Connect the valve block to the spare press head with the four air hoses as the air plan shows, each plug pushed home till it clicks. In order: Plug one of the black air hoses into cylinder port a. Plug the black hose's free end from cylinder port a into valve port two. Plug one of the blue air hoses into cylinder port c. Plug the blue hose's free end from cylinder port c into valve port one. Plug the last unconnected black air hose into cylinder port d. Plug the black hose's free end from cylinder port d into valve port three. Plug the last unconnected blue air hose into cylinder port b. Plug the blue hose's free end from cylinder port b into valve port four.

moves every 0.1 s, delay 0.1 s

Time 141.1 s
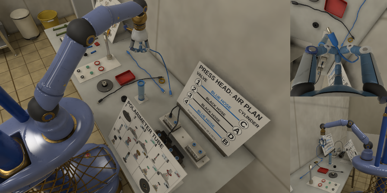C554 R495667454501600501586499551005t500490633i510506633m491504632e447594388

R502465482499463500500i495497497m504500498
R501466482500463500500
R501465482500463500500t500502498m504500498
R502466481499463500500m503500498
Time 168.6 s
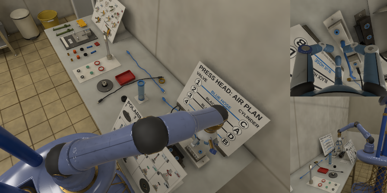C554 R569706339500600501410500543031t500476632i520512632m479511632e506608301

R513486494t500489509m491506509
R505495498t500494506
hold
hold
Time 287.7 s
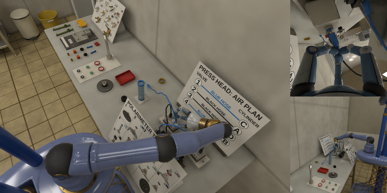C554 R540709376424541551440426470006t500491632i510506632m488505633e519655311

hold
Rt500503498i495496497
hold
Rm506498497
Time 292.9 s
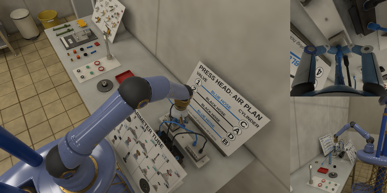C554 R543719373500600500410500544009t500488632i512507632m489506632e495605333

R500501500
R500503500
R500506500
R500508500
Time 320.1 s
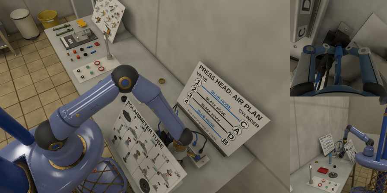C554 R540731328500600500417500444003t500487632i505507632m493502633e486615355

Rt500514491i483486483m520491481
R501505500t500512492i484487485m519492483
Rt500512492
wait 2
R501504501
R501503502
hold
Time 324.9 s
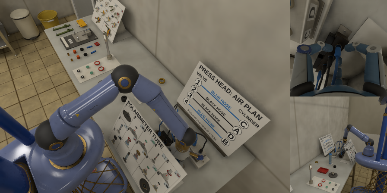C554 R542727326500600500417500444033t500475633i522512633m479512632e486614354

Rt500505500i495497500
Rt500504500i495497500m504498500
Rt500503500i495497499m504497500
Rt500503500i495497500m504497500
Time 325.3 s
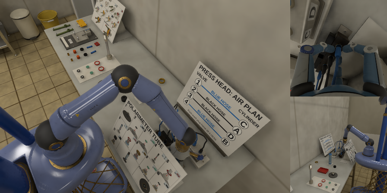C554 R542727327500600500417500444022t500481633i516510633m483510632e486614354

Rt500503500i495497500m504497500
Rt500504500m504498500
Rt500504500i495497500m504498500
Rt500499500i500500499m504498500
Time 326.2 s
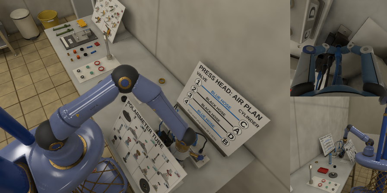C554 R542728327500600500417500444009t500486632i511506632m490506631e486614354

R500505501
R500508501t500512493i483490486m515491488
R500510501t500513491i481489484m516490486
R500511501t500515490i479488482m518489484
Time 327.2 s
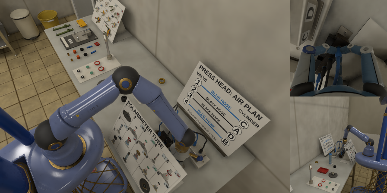C554 R542730326501600500417500444010t500487631i511506632m490507630e487615354

R501506498
R501508499
R501511499
R501512499
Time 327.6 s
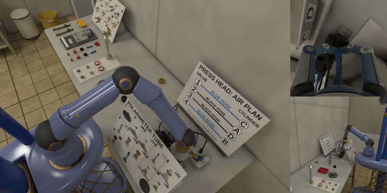C554 R542729326500600500417500444009t500487631i511506632m490507630e487615354

R501512499
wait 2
R501507499
R501503499
R501501499
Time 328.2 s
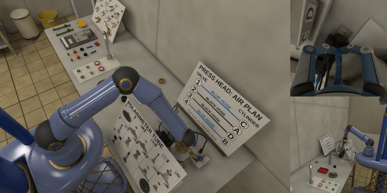C554 R542730326500600500417500444009t500487631i511506631m490507630e487616354

R501499499
R501498499
R501498499
R501498499
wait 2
R501501499
R501503499t500511492i484490486m515491487
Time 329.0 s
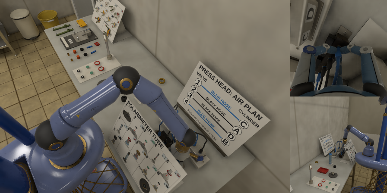C554 R542729326500600500417500444009t500487632i510506633m490507631e487615354

Rt500504497i494496496m506497496
R501500499t500499500i500500501m500500501
R501490498t500498500i501501500m499501500
R502480496t500498500i502501500m498501500
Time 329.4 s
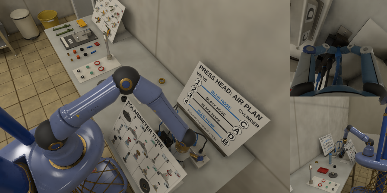C554 R542729326500600500417500444010t500486632i510507633m489507631e487615354

R503475491t500498500i502501499m499501499
R505477485t500495500i507504500m496502499
R509480477t500489501i511506500m491505500
R511482471t500485501i514508500m486507500
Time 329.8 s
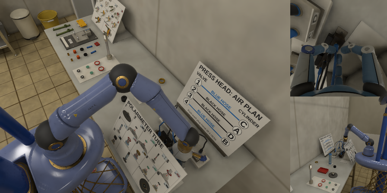C554 R544720323500600500417500444016t500483632i513508632m486508632e485611352

R513482469t500485505i516509506m484509507
R512483470t500489506i512507507m487507508
R507490481i508504506
hold
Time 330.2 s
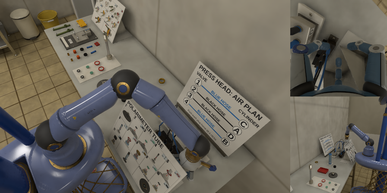C554 R549713311500600500417500444053t500466636i530518637m470517637e488610345

Rt500498501
hold
R501497499t500499500
R507485496
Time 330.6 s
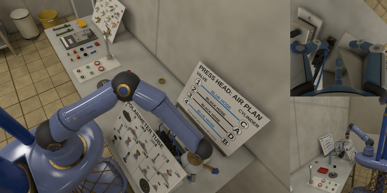C554 R550712309500600500417500444059t500463639i533519639m467519640e488611344

R513471493t500500501
R515464492
R515462492
R512461493
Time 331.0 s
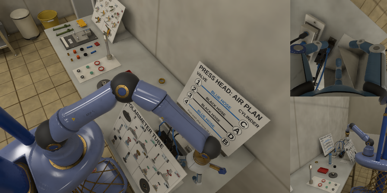C554 R554702306500600500417500444059t500462640i533519639m467519640e488609341

R509458494e498494494
R505455496
R503454498
R501453498
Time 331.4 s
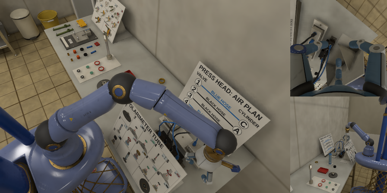C554 R558684304500600500417500444059t500462640i533519639m467519640e486606338

R500452498
R499452498
R499451498
R499452498
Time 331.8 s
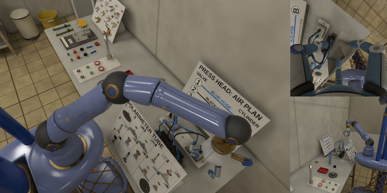C554 R558663303500600500417500444059t500462640i533519639m467519640e484601335

R499456498
R500473499
R500490499
hold
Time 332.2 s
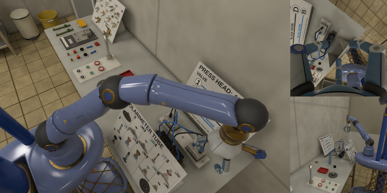C554 R558646303500600500417500444059t500462640i533519639m467519640e483600329

hold
hold
hold
hold
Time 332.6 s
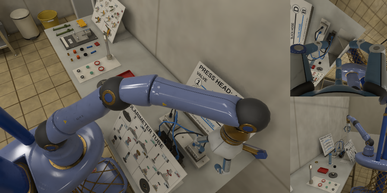C554 R558646303500600500417500444059t500462640i533519639m467519640e484600329

hold
hold
hold
hold
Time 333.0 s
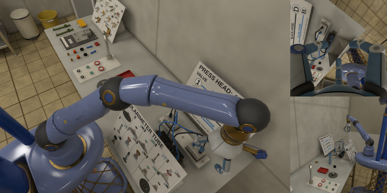C554 R558646303500600500417500444059t500462640i533519639m467519640e484600329

done
